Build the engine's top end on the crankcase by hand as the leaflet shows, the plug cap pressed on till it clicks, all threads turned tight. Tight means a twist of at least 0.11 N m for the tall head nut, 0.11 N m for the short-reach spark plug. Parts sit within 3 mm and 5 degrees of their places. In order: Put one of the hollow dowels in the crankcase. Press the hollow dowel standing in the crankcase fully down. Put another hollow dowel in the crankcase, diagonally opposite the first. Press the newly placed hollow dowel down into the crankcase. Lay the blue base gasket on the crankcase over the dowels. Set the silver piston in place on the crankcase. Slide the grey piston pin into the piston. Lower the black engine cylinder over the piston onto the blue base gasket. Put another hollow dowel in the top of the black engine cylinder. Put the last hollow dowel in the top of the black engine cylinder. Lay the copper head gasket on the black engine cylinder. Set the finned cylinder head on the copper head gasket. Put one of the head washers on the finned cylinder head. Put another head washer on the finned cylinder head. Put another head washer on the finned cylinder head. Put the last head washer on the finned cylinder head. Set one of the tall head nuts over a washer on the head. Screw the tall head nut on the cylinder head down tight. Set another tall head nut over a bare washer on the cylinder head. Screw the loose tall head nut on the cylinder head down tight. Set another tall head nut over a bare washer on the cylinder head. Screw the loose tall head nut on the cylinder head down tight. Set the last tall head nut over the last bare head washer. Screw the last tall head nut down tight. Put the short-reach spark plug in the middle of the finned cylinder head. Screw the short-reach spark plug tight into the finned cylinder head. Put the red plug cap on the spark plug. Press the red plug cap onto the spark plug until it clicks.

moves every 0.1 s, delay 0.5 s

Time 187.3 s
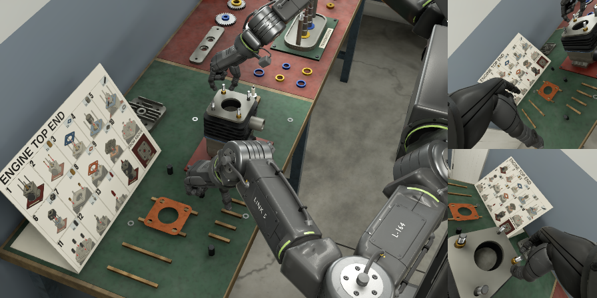C547 R504732521497600499400497495016t513519604i513560605m505536562r492534555l482533550e588665564 L497718423500600500580500440060t513510603i513411604m505463562r492467555l482467550e550673341

R559485543499506499500 L470551539501493501500t500497498i501504499
R560486543500506498500e570509520 L469552538501493501500t500497499i500501499e460512554
R560486542500506498500e570513515 L468553537501493501500t500495498i501507498m500500499r500500499
R559486542500506498500e570519510 L468553537500493501500t500499500i500501500m499500500r500499500
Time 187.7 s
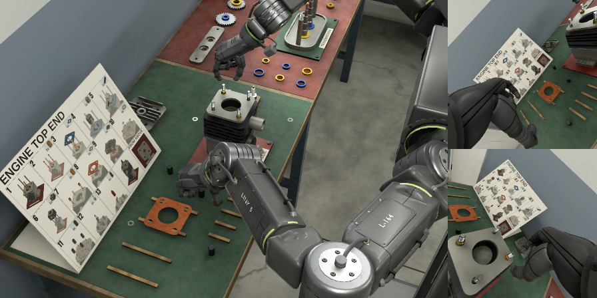C547 R508725524497600500400497497016t513519604i513560605m505536562r492534555l482533550e594661567 L491726428501600499582499443033t513493595i513431593m505463562r492467555l482467550e542671348

R558487541500506498500e570526506 L468552537501493501500t500498500i500503500m499500500
R554489538500505498500 L468552537501493501500t501501501i500498501m500500501r500500501
R541498529 L470551536501493502500
R527507518500502499500 L472549532500494502500
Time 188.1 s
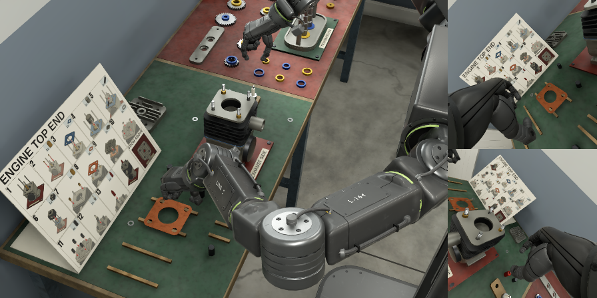C547 R526720539497600499400497504016t513519604i513560605m505536562r492534555l482533550e615663576 L481743440501600499586499450023t513486591i514436591m505463562r492467555l482467550e529672363

R514510509 L480542523500495501500
L487533514
L495521506
hold
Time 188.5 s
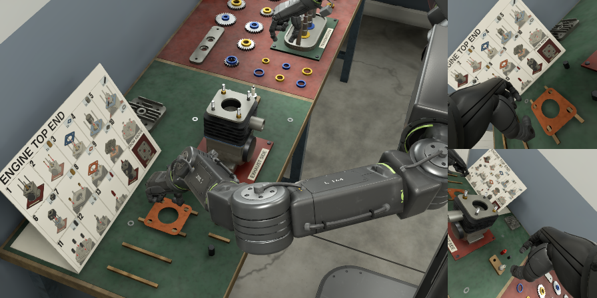C547 R545715552499600499401499510016t513519604i513560605m505536562r492534555l482533550e639670578 L470760452501600500590499456019t513483590i514439591m505463562r492466555l482467550e520680382

hold
hold
hold
hold
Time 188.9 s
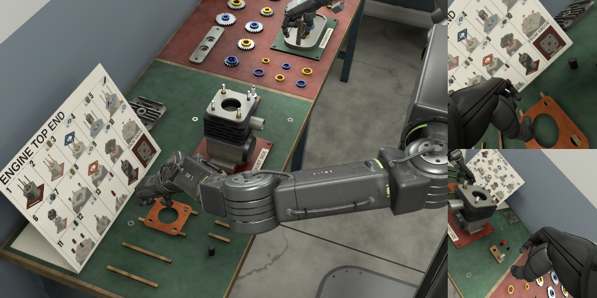C547 R551718557499600499401499512016t513519604i513560605m505536562r492534555l482533550e647675578 L462775461501600499592499462021t514484591i514438591m505463563r492466556l482467550e517691397

hold
R500499498
R500499497
hold
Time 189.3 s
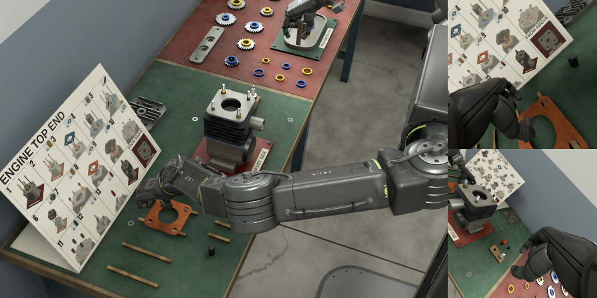C547 R552718557500600499401500512016t513519604i513560605m505536562r492534555l482533550e647676578 L462777462501600500593499462021t514484591i514438591m505463563r492466556l482467550e518693398

hold
hold
hold
hold
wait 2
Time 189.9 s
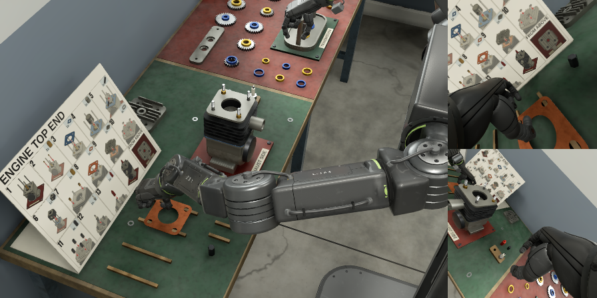C547 R551718557500600499401500512016t513519604i513560605m505536562r492534555l482533550e647675578 L462777462500600500593499462021t514484591i514438591m505463563r492466556l482467550e518693398

hold
hold
L500507498501500501500
L500515497
L500521497
L500521498e502512510
L500514499
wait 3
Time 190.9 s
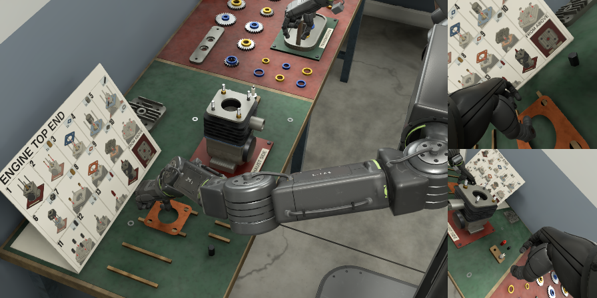C547 R551718557500600499401500512016t513519604i513560605m505536562r492534555l482533550e647675578 L461778461500600500593500462021t514484591i514438591m505463563r492466556l482467550e518695399

hold
Lt500495500i500505500
L502499498
Li500505500
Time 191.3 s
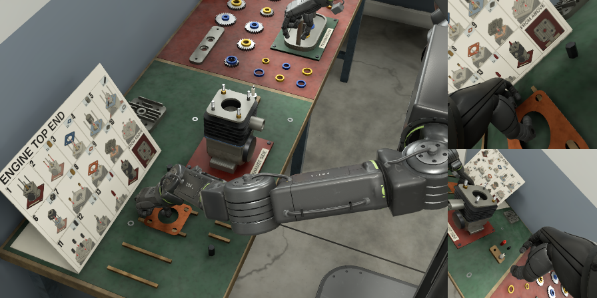C547 R551718557500600499401500512016t513519604i513560605m505536562r492534555l482533550e647676578 L461785461500600500593500462021t514484591i514438591m505463563r492466556l482467550e518698401

Lt500497499i500505500
Lt500498500
Lt500498500i500505500
Lt501498500i500499500
L501500499
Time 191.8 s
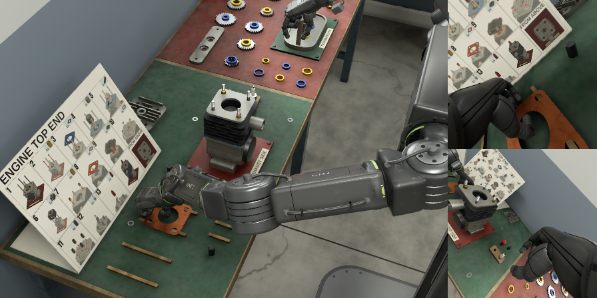C547 R551718557500600499401500512016t513519604i513560605m505536562r492534555l482533550e647676578 L461785461500600500593500462017t514482591i514440591m505463563r492466556l482467550e518698401

Lt500499499i500503499m500500499r500500499
Lt500498498i501506498m500500497r500500497l500500498
Lt500498499
Lt500496499m500500497l501500498
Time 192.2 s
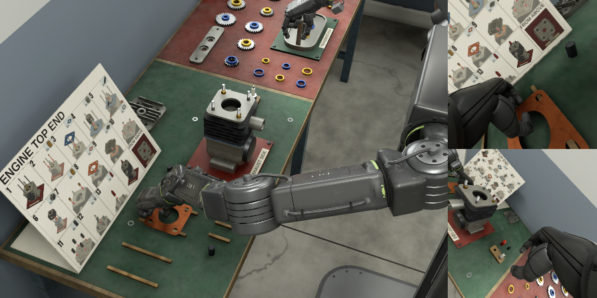C547 R551718557500600499401500512016t513519604i513560605m505536562r492534555l482533550e647676578 L461785461500600500593500462010t514477591i515445592m505463563r492466556l482467550e518697401

Lt500497499m500500497r500500498l501499498
Lr500500498
Lm500500497r500500498l500500498
Lr500500498l500500498
hold
Lm500499498r499499498
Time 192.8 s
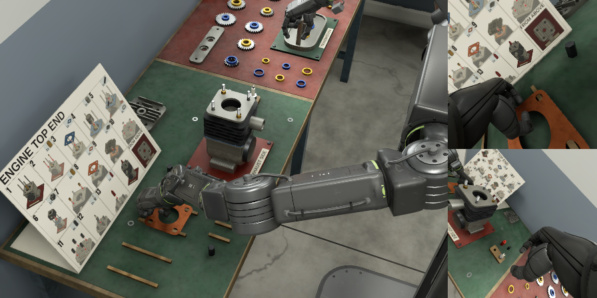C547 R551718557500600499401500512016t513519604i513560605m505536562r492534555l482533550e647675578 L461785461500600500593501462009t515476590i515447591m505463560r492466553l482467548e518697401

L501499499
L501490499
L502480500
L506468505r500499499l500499499
L511460511
L515455517
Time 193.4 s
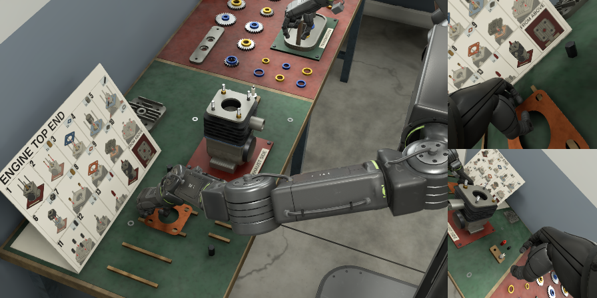C547 R551718557500600499401500512016t513519604i513560605m505536562r492534555l482533550e646675578 L461785461500600500593500462008t515476590i515446591m505463555r492466550l482466545e518697401

L517453521e497471501
R501499499 L518452522499500499500
L518451522
L519451522
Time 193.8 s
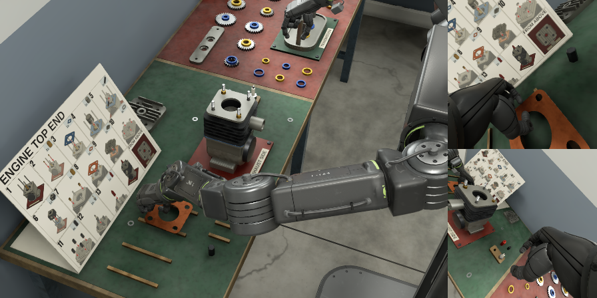C547 R551718557500600499401500512016t513519604i513560605m505536562r492534555l482533550e647676578 L462780461499600500593501462009t515476591i515447591m505462554r491466549l482466544e518694399

L519451523
L519451523500500499500e500474511
L518451523e501472513
L518451523e502472513
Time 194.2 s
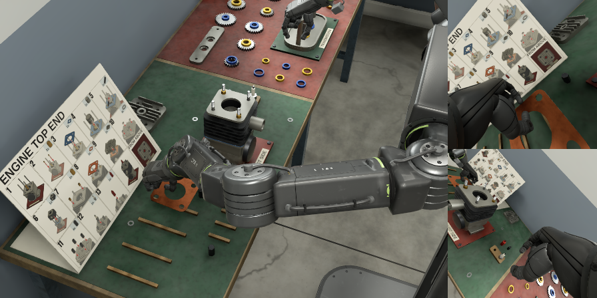C547 R551718557500600499401500512016t513519604i513560605m505536562r492534555l482533550e647675578 L467765468499600500593501462009t515476591i515447591m505462554r492465548l482465544e517686398

L519452524500501499500e503473514
L522456527
L525461530499500499500
L528469535
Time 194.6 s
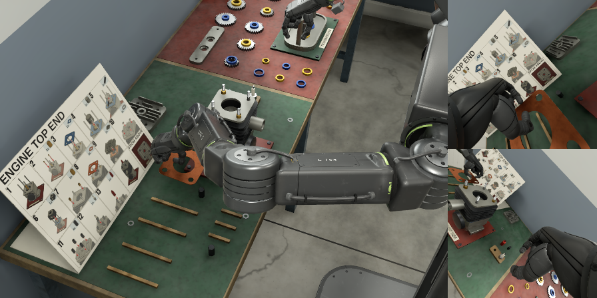C547 R551718557500600499401500512016t513519604i513560605m505536562r492534555l482533550e647675578 L473749475500600500593500462009t515476591i515447591m505462554r492465548l482465544e517677399

L531478538499500498500
L533485541t500497499i500504499
L534490542t500498500i500503500e508494541
L533493542t500500501i500500502m500501508r500501507l500502507
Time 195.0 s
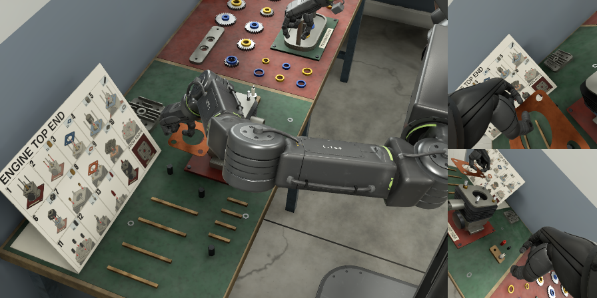C547 R551718557500600499401500512016t513519604i513560605m505536562r492534555l482533550e647675578 L478734484501600500593499462009t515476591i515447591m505462554r492465548l482465544e517668404

L524495530t500497501i500503502
L514497516t500496501i500503501r500501506
Li501505500
Lt500496500i501505499
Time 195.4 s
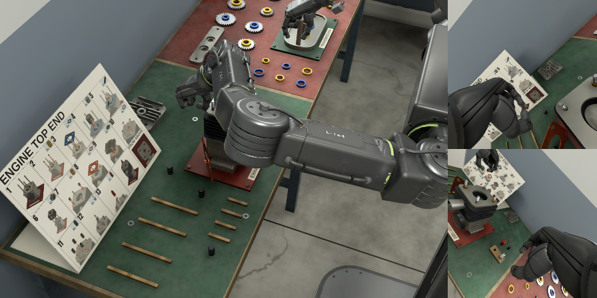C547 R551718557500600499401500512016t513519604i513560605m505536562r492534555l482533550e647675578 L488726496502600499593497462004t515474589i515451590m505462554r492465548l482465544e519664414

Lt500496500
Lt500496500i500502500
Lt500499500i499497500
L496500493501500500500t500506500i499491500
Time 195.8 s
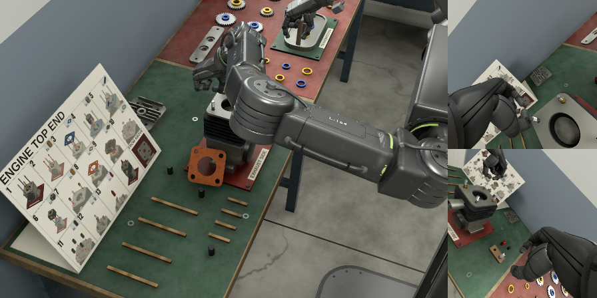C547 R551718557500600499401500512016t513519604i513560605m505536562r492534555l482533550e646675578 L496724508503600498592497462000t515471590i515453592m505464561r492466555l482467550e521663424

L490502484503500499500t500512500i498486500
L481509472506500498500t499516500i498484500
L475518463509500497500
L475532463512500496500e489525457
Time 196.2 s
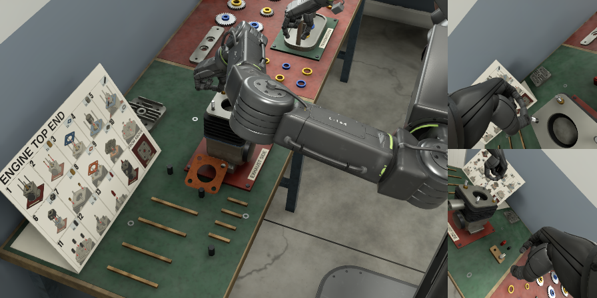C547 R551718557500600499401500512016t513519604i513560605m505536562r492534555l482533550e646675578 L496724508503600499592497462000t515467591i516457592m505464562r492466556l482467550e521663425

L479545469513500496500e492530462
L486556478513500496500
L491562484512499496500
L493564487512499496500
